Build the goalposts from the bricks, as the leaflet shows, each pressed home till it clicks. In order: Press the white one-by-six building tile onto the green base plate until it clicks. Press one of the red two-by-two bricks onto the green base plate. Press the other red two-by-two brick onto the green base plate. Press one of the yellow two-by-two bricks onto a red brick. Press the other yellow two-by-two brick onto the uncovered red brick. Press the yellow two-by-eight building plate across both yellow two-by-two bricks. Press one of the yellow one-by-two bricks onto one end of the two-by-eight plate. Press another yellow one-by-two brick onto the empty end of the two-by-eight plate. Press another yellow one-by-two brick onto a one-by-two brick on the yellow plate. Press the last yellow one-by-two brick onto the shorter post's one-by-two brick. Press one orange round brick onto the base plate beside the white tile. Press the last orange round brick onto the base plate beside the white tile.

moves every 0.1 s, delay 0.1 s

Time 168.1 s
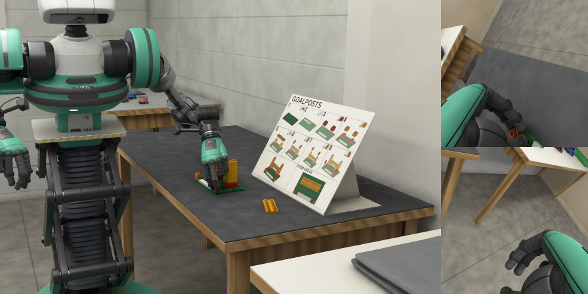C513 R380590558499600501579501439022t515528624i524565625m506565625r490540566l479539559e283539605 L497614631519598500502500600006t517466624i523450623m506439627r490457556l478458551e470579735

L504499501500500509500t500506500i501490501m500494499r500501502l500501501
L503499501500500510500t499507500i501487501r500501504l501502503
L503499501500500510500t499504501i501489502m500497500r500503504l501503504
L503500500500500509500i500494501r500501506l501501505
L502500500500500505500t499500500i500497501m500501500
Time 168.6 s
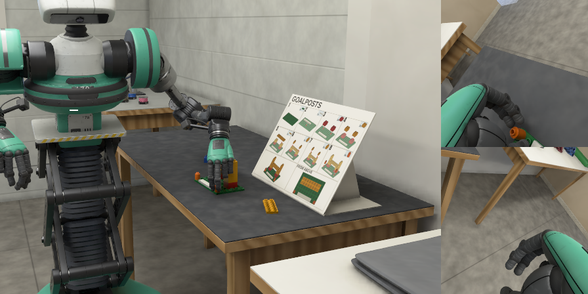C513 R380590558499600501579501439022t515528624i524565625m506565625r490540566l479539559e283539605 L498614631502600500502500600022t516472625i524436625m506433626r490460561l479461555e472578734

L501500500500500502500r500500504l500501503
Ll500500502
Lr500500502l500500502
Lt500497500i500503500m500503500
L501500501t500495500i500505500m500505500
L502499501i500506500m500506500
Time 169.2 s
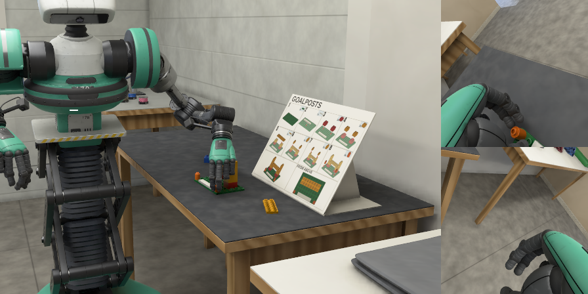C513 R380590557499600501579501439022t515528624i524565625m506565625r490540566l479539559e283539605 L498614631500600500502500600021t515471624i524435626m506435626r490460566l479461559e473578733

L502499501t500496500i500506500m500506500
Lt500496500i500506500m500506500
Lt500496500i500506500m500501499
Lt500498499i500502499m500502498
L500499500t500493497i499503498m500505497r500500499l500500499
